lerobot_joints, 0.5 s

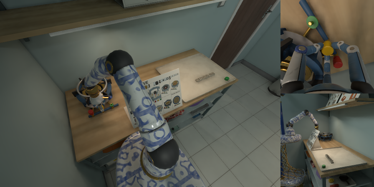R joints -3 50 23 94 -26 43 -83, 535 161 864, -1 -1 -100, -52 85 0, 26, tips 0 -19 145, 19 11 145, -19 11 146. Torso joints 583. Base. Camera 7 117 1601, 55 -28 -79, -46 -89 0
{"j1.pos": -2.5, "j2.pos": 50.0, "j3.pos": 23.0, "j4.pos": 93.5, "j5.pos": -26.4, "j6.pos": 42.7, "j7.pos": -83.3, "grip.pos": 18, "thumb_x.pos": 0.0, "thumb_y.pos": -19.4, "thumb_z.pos": 145.1, "index_x.pos": 18.5, "index_y.pos": 10.9, "index_z.pos": 145.4, "middle_x.pos": -19.1, "middle_y.pos": 10.6, "middle_z.pos": 146.1, "t1.pos": 583.4, "forward.pos": 0.0, "left.pos": 0.0, "turn_left.pos": 0.0}

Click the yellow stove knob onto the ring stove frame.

{"j1.pos": -3.0, "j2.pos": 51.7, "j3.pos": 22.4, "j4.pos": 93.0, "j5.pos": -27.0, "j6.pos": 41.5, "j7.pos": -83.0, "grip.pos": 7, "thumb_x.pos": 0.0, "thumb_y.pos": -0.8, "thumb_z.pos": 135.2, "index_x.pos": -5.7, "index_y.pos": -3.1, "index_z.pos": 130.3, "middle_x.pos": 7.3, "middle_y.pos": -4.7, "middle_z.pos": 129.8, "t1.pos": 583.0, "forward.pos": -0.1, "left.pos": 0.0, "turn_left.pos": 0.0}
